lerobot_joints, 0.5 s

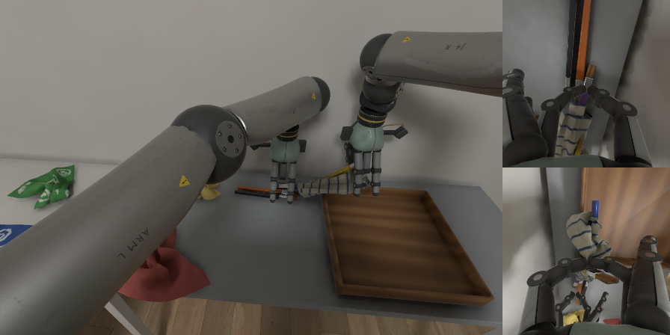R joints 118 18 -132 68 -70 37 -54, 657 -222 116, -1 0 -100, -99 -17 1, 0, tips 0 -8 129, 23 87 141, 0 9 131, -23 82 143. L joints 102 -23 -143 27 -68 55 -35, 674 -36 57, 1 1 -100, 100 -1 1, 1, tips 0 11 145, 23 -93 137, 0 -8 146, -23 -93 137. Torso joints 617. Base. Camera 141 6 552, 75 7 -66, 9 -100 0
{"right_j1.pos": 118.3, "right_j2.pos": 17.9, "right_j3.pos": -132.2, "right_j4.pos": 67.7, "right_j5.pos": -70.0, "right_j6.pos": 36.9, "right_j7.pos": -53.6, "right_grip.pos": 0, "right_thumb_x.pos": 0.0, "right_thumb_y.pos": -7.8, "right_thumb_z.pos": 129.3, "right_index_x.pos": 23.0, "right_index_y.pos": 86.9, "right_index_z.pos": 141.3, "right_middle_x.pos": 0.0, "right_middle_y.pos": 9.3, "right_middle_z.pos": 130.8, "right_ring_x.pos": -23.0, "right_ring_y.pos": 82.4, "right_ring_z.pos": 143.0, "left_j1.pos": 101.7, "left_j2.pos": -22.5, "left_j3.pos": -143.0, "left_j4.pos": 27.3, "left_j5.pos": -67.8, "left_j6.pos": 54.7, "left_j7.pos": -34.6, "left_grip.pos": 1, "left_thumb_x.pos": 0.0, "left_thumb_y.pos": 10.8, "left_thumb_z.pos": 144.5, "left_index_x.pos": 23.0, "left_index_y.pos": -92.6, "left_index_z.pos": 136.7, "left_middle_x.pos": 0.0, "left_middle_y.pos": -7.5, "left_middle_z.pos": 146.2, "left_ring_x.pos": -23.0, "left_ring_y.pos": -92.7, "left_ring_z.pos": 137.1, "t1.pos": 616.8, "forward.pos": 0.0, "left.pos": 0.0, "turn_left.pos": 0.0}

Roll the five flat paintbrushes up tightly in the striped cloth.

{"right_j1.pos": 118.2, "right_j2.pos": 18.0, "right_j3.pos": -132.2, "right_j4.pos": 67.7, "right_j5.pos": -69.9, "right_j6.pos": 36.8, "right_j7.pos": -53.5, "right_grip.pos": 0, "right_thumb_x.pos": 0.0, "right_thumb_y.pos": -4.1, "right_thumb_z.pos": 127.2, "right_index_x.pos": 23.0, "right_index_y.pos": 91.5, "right_index_z.pos": 137.9, "right_middle_x.pos": 0.0, "right_middle_y.pos": 4.0, "right_middle_z.pos": 128.0, "right_ring_x.pos": -23.0, "right_ring_y.pos": 82.8, "right_ring_z.pos": 142.9, "left_j1.pos": 103.2, "left_j2.pos": -11.2, "left_j3.pos": -124.3, "left_j4.pos": 40.4, "left_j5.pos": -67.5, "left_j6.pos": 38.3, "left_j7.pos": -34.5, "left_grip.pos": 28, "left_thumb_x.pos": 0.0, "left_thumb_y.pos": 27.6, "left_thumb_z.pos": 144.5, "left_index_x.pos": 23.0, "left_index_y.pos": -101.5, "left_index_z.pos": 129.7, "left_middle_x.pos": 0.0, "left_middle_y.pos": -26.4, "left_middle_z.pos": 146.3, "left_ring_x.pos": -23.0, "left_ring_y.pos": -102.7, "left_ring_z.pos": 128.7, "t1.pos": 618.0, "forward.pos": 0.0, "left.pos": 0.0, "turn_left.pos": 0.0}
